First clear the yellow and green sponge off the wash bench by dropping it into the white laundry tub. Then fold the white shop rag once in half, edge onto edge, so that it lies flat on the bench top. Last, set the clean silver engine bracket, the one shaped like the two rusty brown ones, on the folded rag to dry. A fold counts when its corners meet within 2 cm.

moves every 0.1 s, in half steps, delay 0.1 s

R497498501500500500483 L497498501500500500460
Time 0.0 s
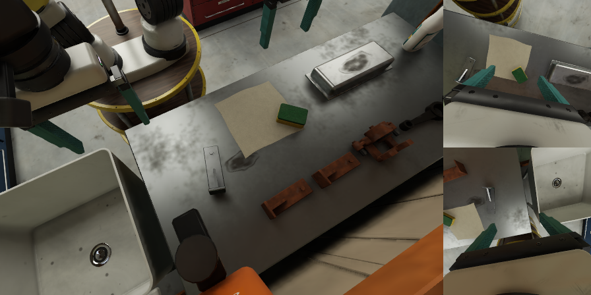C566 R448582292500600500412500452110e387514356 L534591364500600500588500548110e469511423

R509506509500498500500 L505502504500506500460
R529516518498494499500 L516510508500514500460
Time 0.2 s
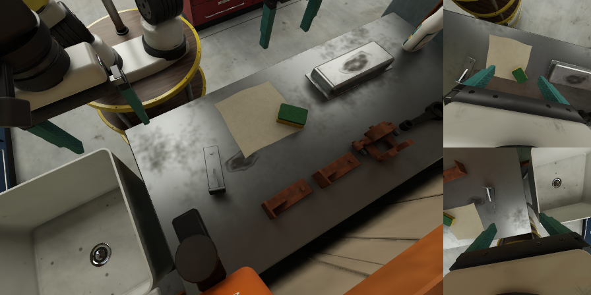C566 R448582292500600500413500451110e387514356 L535591364500600500589500546109e470511423

R552528530499488497500 L531520515500524500460
R572538539497484496500 L541526517500532500465
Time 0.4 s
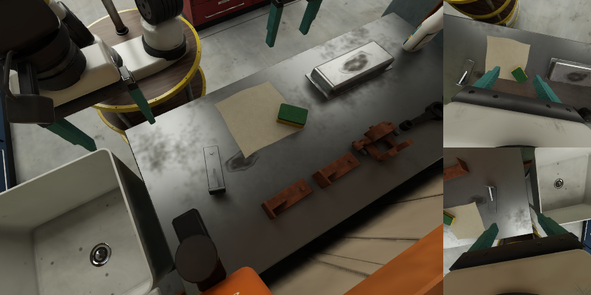C566 R452584294500600500414500449093e388514356 L537592365500600500591500541076e470511422

R582544546497482496500 L546528520500536500500
R586546548497482496500 L548528521498536499500
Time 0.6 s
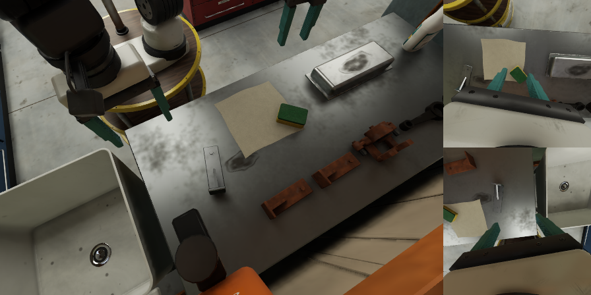C566 R463591300501600499418501442093e393515356 L543596367499600501597500526052e475512420

R587544549495482496500 L548528521499536497500
R587546549496482494500 L548528521501538498500
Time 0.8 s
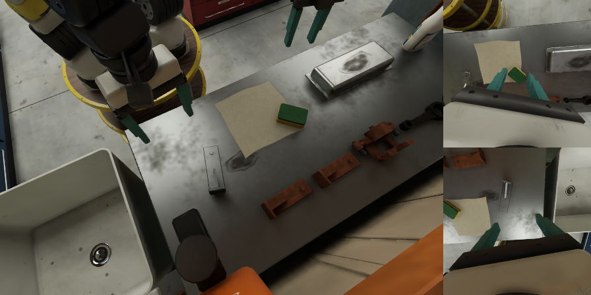C566 R473596305503600497422501437093e398516355 L549600369500600500599500512052e478514419

R587546549498482495500 L548530521500538500500
R587546546497482496500 L546530520500538500500
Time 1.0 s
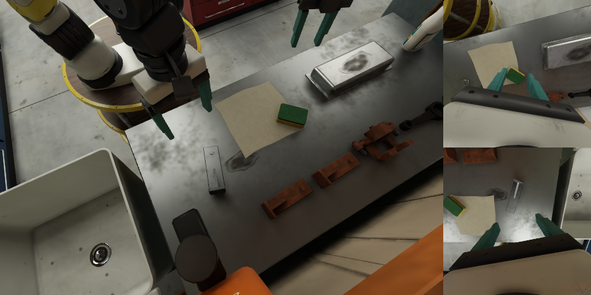C566 R483601310505600497427501432093e403518354 L554603372499600500600501498052e482516418

R586546548497482496500 L546528520499538497500
R586544548498482495500 L547528518499538497500
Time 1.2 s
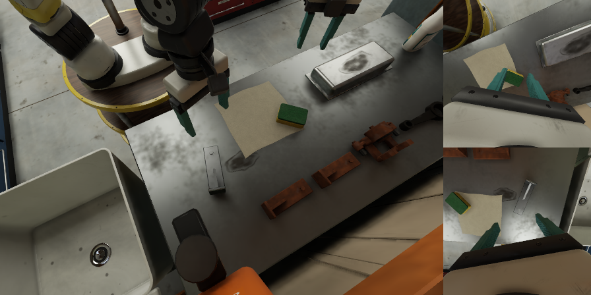C566 R493606315506600496432501427093e410521354 L560607374500600500599500483052e485517417

R586544548496480494500 L546528520500538500500
R586546548495480496500 L546528520500538500500
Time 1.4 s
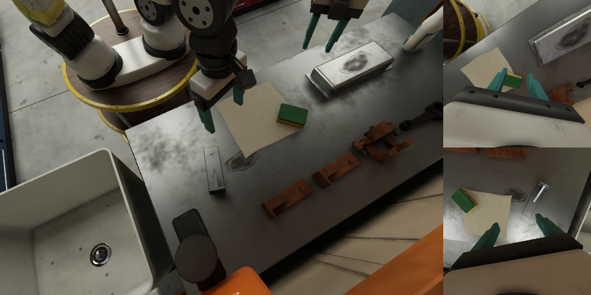C566 R502611320508600496437501422093e416524354 L565610376500600500595500469052e489520416

R587546549497482496500 L546528520501538498500
R587546546498482495500 L547528518501536498500
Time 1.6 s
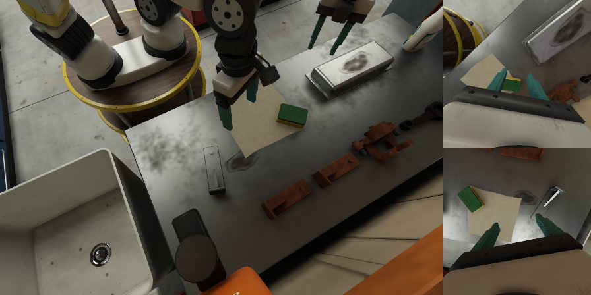C566 R512616326509600495443501418093e424529354 L571613378500600500590500456052e494522416

R587546546498482495500 L547530518500536500500
R586544548498482495500 L546528520498538499500
